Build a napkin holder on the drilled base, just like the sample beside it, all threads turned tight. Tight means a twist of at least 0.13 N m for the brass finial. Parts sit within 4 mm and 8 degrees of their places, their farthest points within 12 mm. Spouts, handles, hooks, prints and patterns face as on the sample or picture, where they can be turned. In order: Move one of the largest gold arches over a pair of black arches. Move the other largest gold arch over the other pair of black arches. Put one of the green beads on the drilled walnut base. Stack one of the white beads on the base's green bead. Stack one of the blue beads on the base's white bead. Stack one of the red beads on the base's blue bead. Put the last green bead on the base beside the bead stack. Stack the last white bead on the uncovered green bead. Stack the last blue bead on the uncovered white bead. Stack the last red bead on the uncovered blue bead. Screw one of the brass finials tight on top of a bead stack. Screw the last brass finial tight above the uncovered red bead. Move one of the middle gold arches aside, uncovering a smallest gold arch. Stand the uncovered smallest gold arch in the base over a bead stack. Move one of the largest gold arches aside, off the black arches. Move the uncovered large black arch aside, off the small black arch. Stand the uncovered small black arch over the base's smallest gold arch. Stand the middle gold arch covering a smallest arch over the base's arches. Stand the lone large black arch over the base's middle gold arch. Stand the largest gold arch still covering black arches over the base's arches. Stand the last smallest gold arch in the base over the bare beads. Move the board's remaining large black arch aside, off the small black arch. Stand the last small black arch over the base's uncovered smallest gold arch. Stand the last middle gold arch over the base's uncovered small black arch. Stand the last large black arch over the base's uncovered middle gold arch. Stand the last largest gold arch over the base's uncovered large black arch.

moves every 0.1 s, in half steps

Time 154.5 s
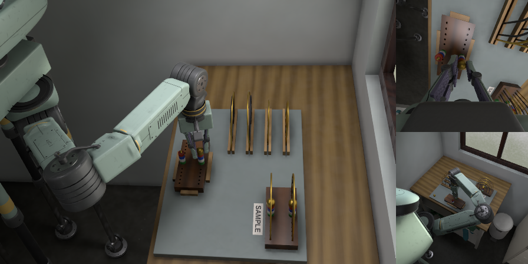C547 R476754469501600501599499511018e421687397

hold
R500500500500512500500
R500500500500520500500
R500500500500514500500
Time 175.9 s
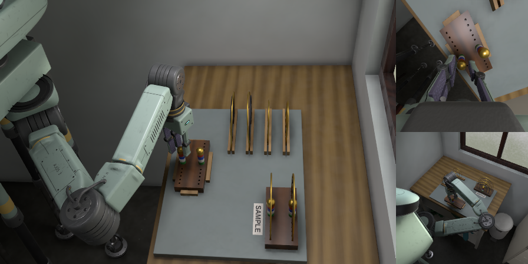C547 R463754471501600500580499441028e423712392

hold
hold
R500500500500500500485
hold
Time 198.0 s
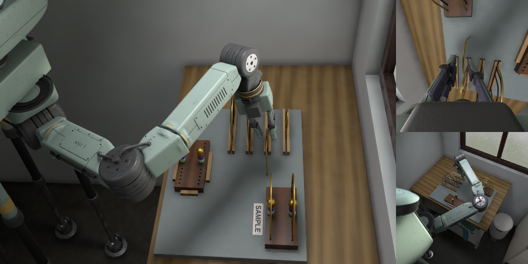C547 R520744471524597497404524511024e443701410

R509454526
R525446550
R537454572
R541474583
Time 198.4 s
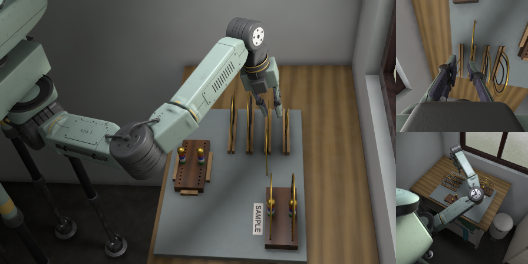C547 R526733483524597497404524511024e449695419

R541504581
R536530570
R529550548e527530538
R524558525
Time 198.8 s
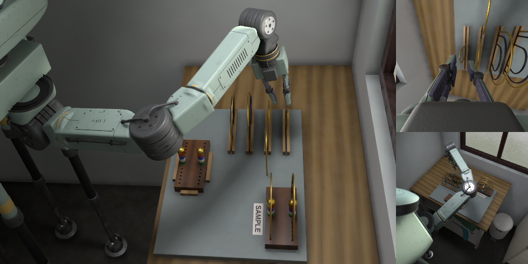C547 R533740496523597497403524511024e457697433

R515546509
R506526501
R502510498
hold
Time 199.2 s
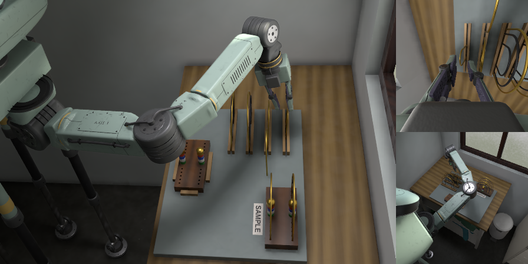C547 R535745497524597497404524511024e459701434

hold
hold
R506512501
R510524500
R510528500
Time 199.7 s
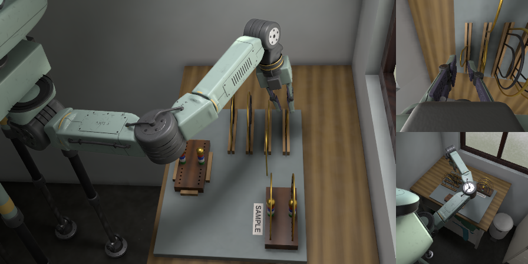C547 R535747497524597497404524511024e459702434

R508524500
R504514501
hold
hold
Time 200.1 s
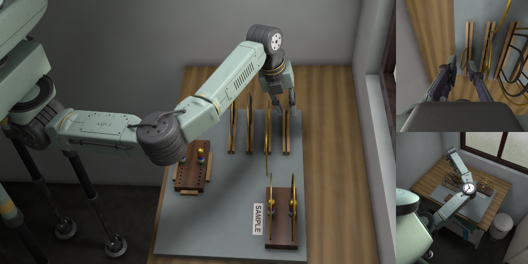C547 R537751497524597497404524511024e459704434

R500500500500500498476
hold
hold
hold
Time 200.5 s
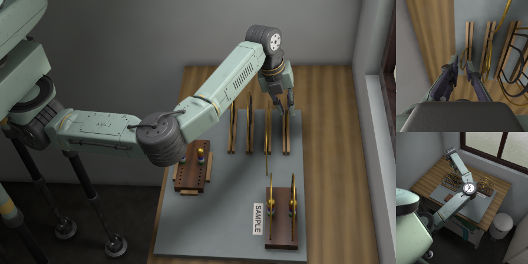C547 R537751497525597497404525511013e459704434

hold
hold
hold
hold
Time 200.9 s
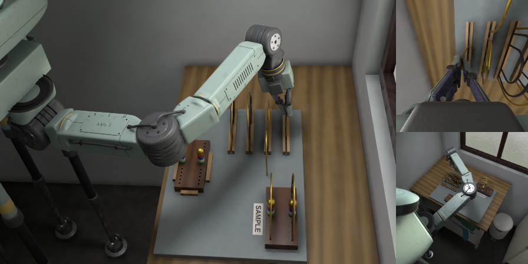C547 R537751497525597497404525511003e459704434

hold
hold
R500498500
R500482500
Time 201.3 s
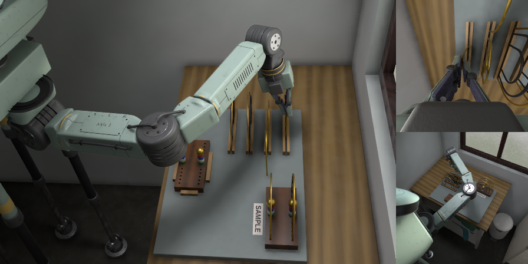C547 R537751497525597497404525511003e459704434

R498464500
R491438496
R480418490
R470408476
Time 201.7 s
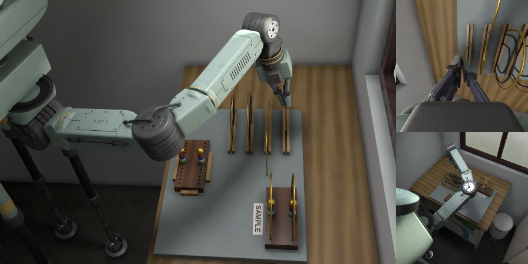C547 R535738496525597497404525511002e458697434

R462410462500498502500
R453418448500496502500
R442434440
R428468437e452492430
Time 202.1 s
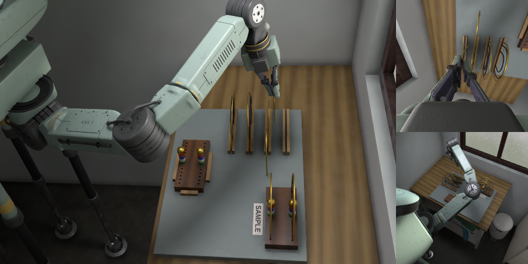C547 R525721485525597498404525509002e450689424

R416496437500498502500e446508420
R409522444e442520420
R407538452500500502500
R407548464500502502500
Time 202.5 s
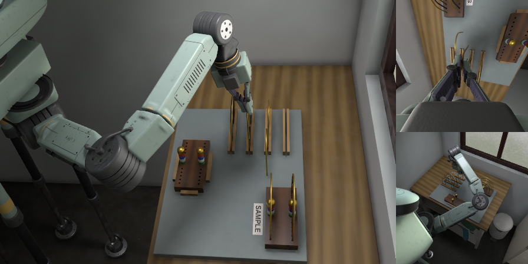C547 R506724473526597498404526509002e437692407

R405554474
R403558486502504502500
R407558496
R418554503
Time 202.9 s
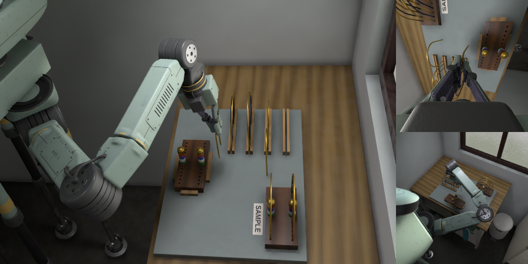C547 R485735470526597497404526511002e425698396

R434546504
R461536503
R485526501
R498516502
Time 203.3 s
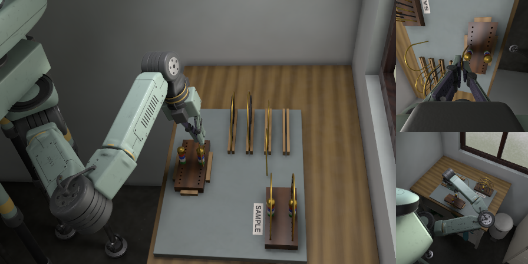C547 R476743470525597497404525511002e421702392

hold
hold
hold
R498500500500504500500
R494502499500506500500
